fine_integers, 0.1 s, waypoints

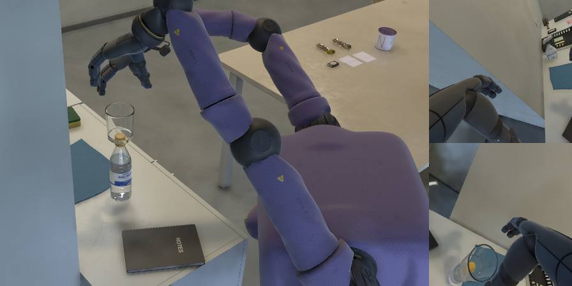R 605 -377 380, 1 -1 -100, 87 50 0, 83, tips 17 -20 100, 26 101 101, 7 101 101. L 542 -35 593, 0 0 -100, -100 0 0, 83, tips 17 11 104, 26 -92 107, 7 -92 107. Camera 349 945 1144, 0 -82 -57, -100 -5 8
60511,-37666,37996,15658,27107,-82,8260,1680,-1981,9960,2632,10116,10110,718,10116,10110,54232,-3547,59274,22226,-22202,-33,8260,1675,1078,10424,2632,-9175,10657,718,-9175,10657

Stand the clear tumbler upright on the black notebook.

60727,-37670,37337,15660,27107,-80,8260,1686,-2083,9954,2632,10177,10135,718,10177,10135,54219,-3494,59292,22231,-22195,-9,8260,1675,1078,10424,2632,-9175,10657,718,-9175,10657
